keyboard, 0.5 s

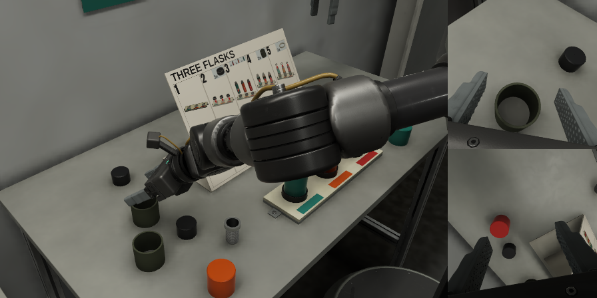R 294 415 1264, 0 100 0, 44 0 -90, 73. L -174 593 688, -74 62 26, 34 1 94, 78. Base. Camera 687, 0 58 81, 100 0 0

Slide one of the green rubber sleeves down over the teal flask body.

L> d1 f57 w1
